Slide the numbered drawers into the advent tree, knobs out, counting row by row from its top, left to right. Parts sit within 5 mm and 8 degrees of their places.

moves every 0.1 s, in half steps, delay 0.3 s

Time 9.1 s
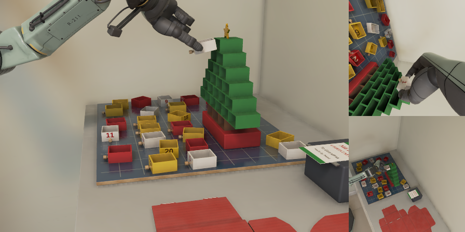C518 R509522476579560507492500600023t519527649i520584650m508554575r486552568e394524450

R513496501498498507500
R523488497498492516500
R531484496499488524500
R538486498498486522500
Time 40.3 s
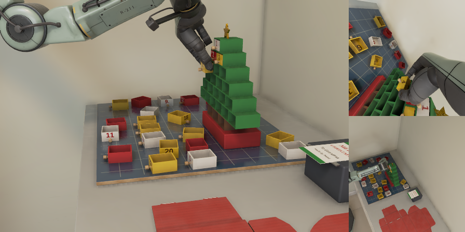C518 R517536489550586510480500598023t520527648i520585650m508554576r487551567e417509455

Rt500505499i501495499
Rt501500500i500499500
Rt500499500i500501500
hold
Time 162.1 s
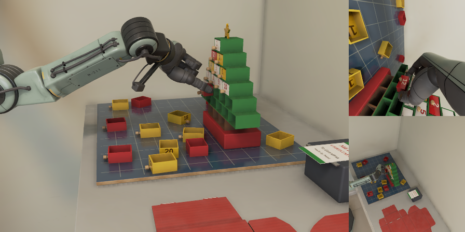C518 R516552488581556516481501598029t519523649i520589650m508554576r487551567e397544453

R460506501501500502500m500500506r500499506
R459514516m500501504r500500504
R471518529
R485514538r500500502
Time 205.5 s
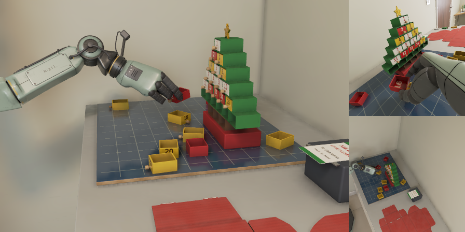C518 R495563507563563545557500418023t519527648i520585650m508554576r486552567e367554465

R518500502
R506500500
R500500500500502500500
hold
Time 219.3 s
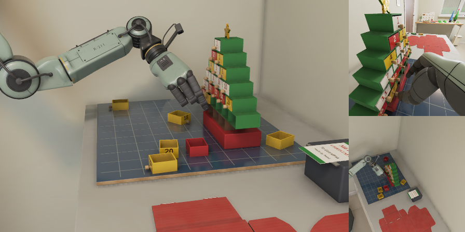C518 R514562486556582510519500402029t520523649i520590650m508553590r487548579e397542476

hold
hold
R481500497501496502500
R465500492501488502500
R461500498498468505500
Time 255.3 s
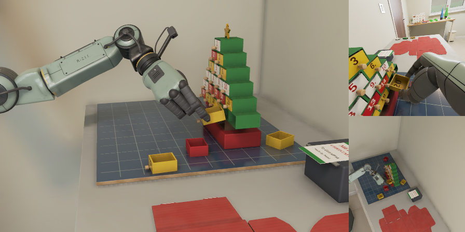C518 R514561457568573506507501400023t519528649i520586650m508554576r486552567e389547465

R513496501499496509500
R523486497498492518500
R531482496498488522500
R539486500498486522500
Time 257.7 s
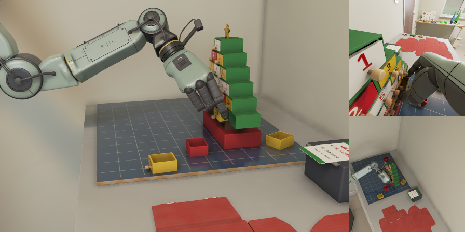C518 R523559458551586511519501402029t519523649i519590650m508553581r486550572e405539466

R494514457499498503500
R509510462
R520504481m500500501
R525500499
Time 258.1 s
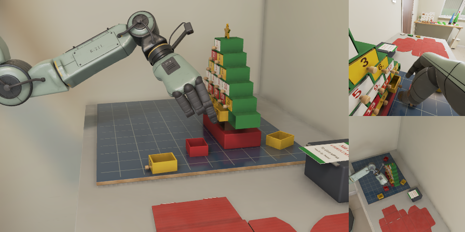C518 R516561453550586510519500402029t519523649i520590650m508553588r486549579e399543464

R521498505
R515498505
R510500503
R507500502
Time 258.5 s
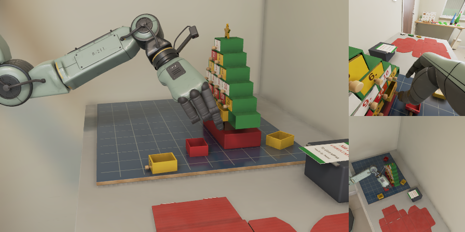C518 R520562449549587510520500402029t519523649i520590650m508552589r487548579e401542462

hold
hold
R497498499
R481498497
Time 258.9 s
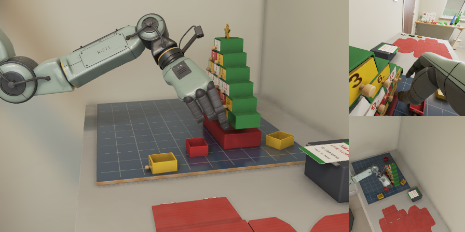C518 R522562449549587510520500402029t519523649i520590650m508552590r487548579e403541463

R463496500
R451486524500496500500
R450472552498492501500
R451462573499490503500
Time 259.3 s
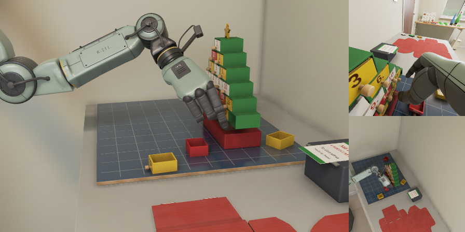C518 R521562449549587510520500402029t519523649i520590650m508552590r487548579e402541462

R454458585499488503500
R458458590501486502500
R461458593501484504500
R469462596500482504500
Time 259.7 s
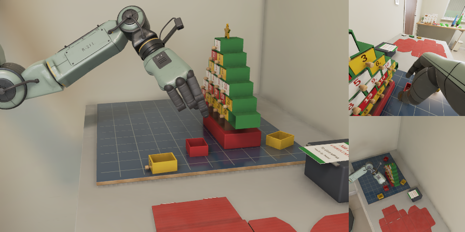C518 R510556459548587512524499403029t519523649i520590650m508552590r487548579e395545465

R480470602499482503500
R497482607499482503500
R510494608500480504500
R524504604500480504500
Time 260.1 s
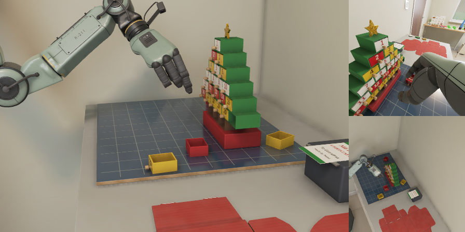C518 R501547479545588516535499407029t519523649i520590650m508552590r487548579e393545472

R533512601501482502500
R543520597501482502500
R550526594501480502500
R557530589500480500500
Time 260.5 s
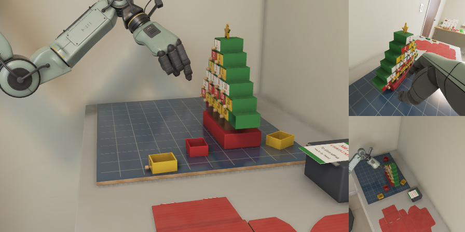C518 R503546503540589521548499412029t519523649i520590650m508552590r487548579e396541481

R559534584500482500500
R558534580500484500500
R554532576500486500500
R548530567500488500500
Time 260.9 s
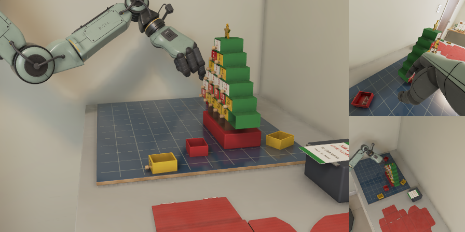C518 R511550522536590526559499419029t519523649i520590650m508552590r487548579e403534489

R544528558500490500500
R540526553502490499500
R532522543502492499500
R523518532500494500500
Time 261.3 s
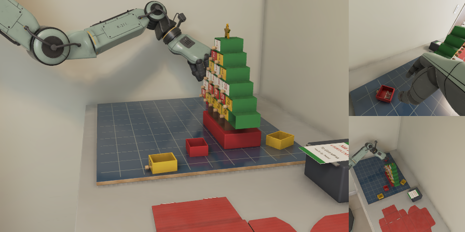C518 R524559542532591528568499427029t519523649i520590650m508552590r487548579e412523497

R522518528
R521518526502496499500
R518518523
R509518512500498500500
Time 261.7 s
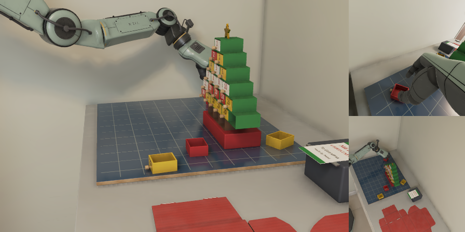C518 R531564552529591530573499431029t519523649i520590650m508552590r487548579e419512503

R503514503
R502508499
hold
hold
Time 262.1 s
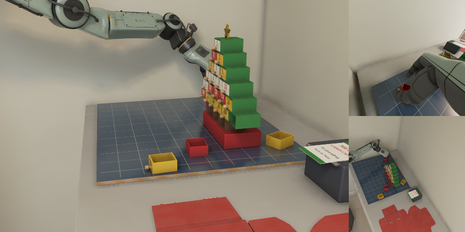C518 R535568557529591531574499433029t519523649i520590650m508552590r487548579e424501508

hold
hold
R497500499
R496500500 B501500500
R491502499 B504500500
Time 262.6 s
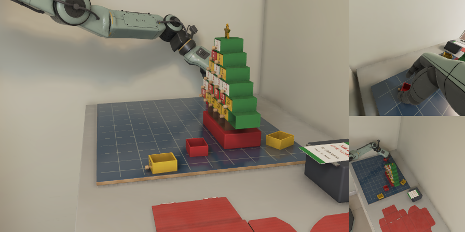C518 R535569557529591531574499433029t519523649i520590650m508552590r487548579e425500508

R488500498 B507500500
R485502495 B508500500
R483500496 B510500500
R476500494 B512500500
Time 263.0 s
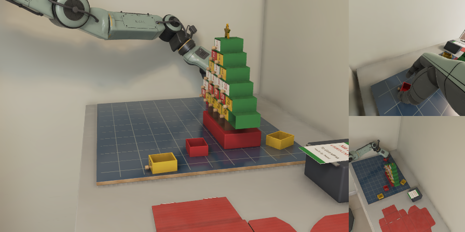C518 R535569557529591531574499433029t519523649i520590650m508552590r487548579e424503508

R474500493 B513500500
R474502493 B514500500
R474502493 B515500500
R472502494 B515500500
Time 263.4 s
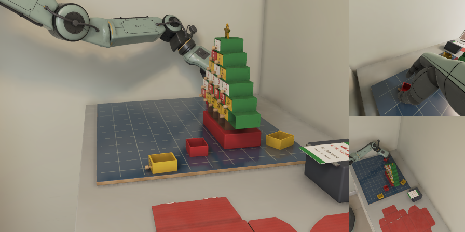C518 R535569557529591531574499433029t519523649i520590650m508552590r487548579e424511506

R470500495 B515500500
R472500494 B515500500
R474500493 B514500500
R476500494 B512500500
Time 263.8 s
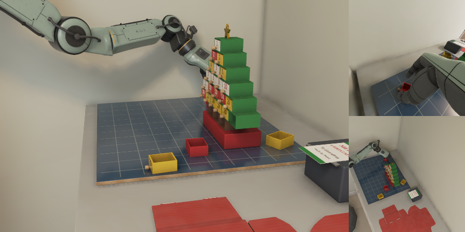C518 R535569556529591531574499433029t519523649i520590650m508552590r487548579e424520505

R479500495 B511500500
R481500497 B510500500
R486500497 B508500500
R490500497 B505500500
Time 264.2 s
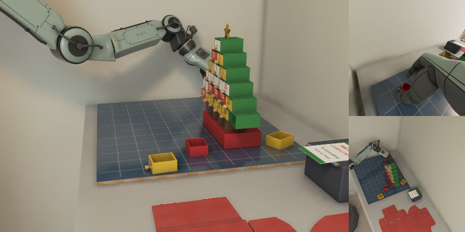C518 R535569557529591531574499433029t519523649i520590650m508552590r487548579e425526504

hold
hold
hold
hold
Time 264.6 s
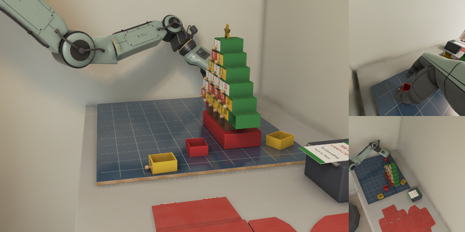C518 R535569557529591531574499433029t519523649i520590650m508552590r487548579e426528504

hold
R499516503
R495530504
R494534502501500502500
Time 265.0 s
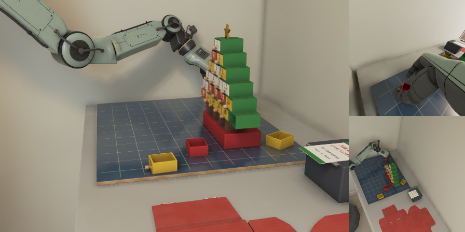C518 R535569557529591531574499433029t519523649i520590650m508552590r487548579e426528503

R498528501
R502520499
R501512497
R499506498
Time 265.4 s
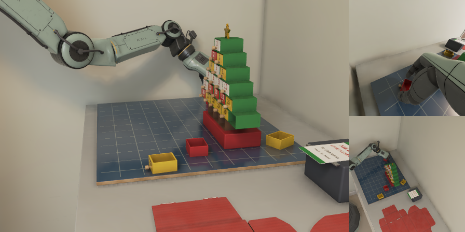C518 R534574557528591531574500433029t519523649i520590650m508552590r487548579e426529503

hold
hold
R501500502t500503500i500498500
R500502500t500506500i500495500
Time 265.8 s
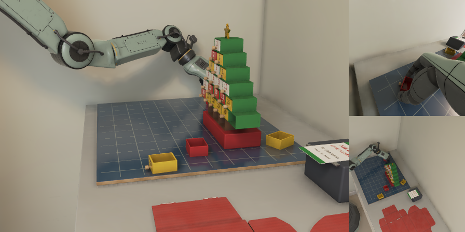C518 R534578557528591531574500433029t519523649i520590650m508552590r487548579e426529503

hold
R500500500t500505500i500495500
Rt500502499i500498499
Rt501506499i501494499m500500498r500500499
Rt501509498i501490498m500500496r500500496
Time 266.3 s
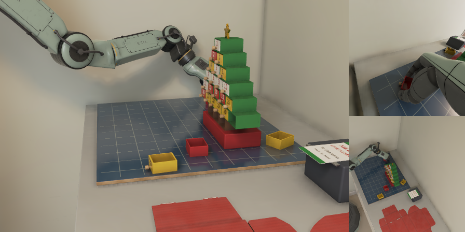C518 R534578557528591531574500433024t519527649i520587650m508552590r487548579e425529503

R497496499t501510498
R486482493t501511498i501490498m500500496r500500496
R472470483500496500500m500500496r500500497
R459474471500486500500m500500496r500500497
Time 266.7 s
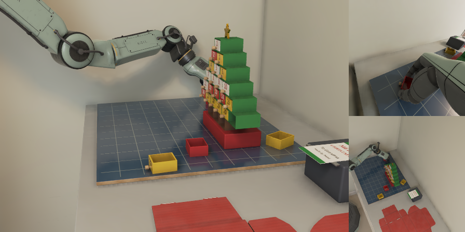C518 R534578557528591531574500433023t519527649i520586650m508552588r487549578e426529503

R450486460500478500500m500500496r500501497
R445494453500474500500
R441498448500468500500m500500496r500501497
R433500445498462501500
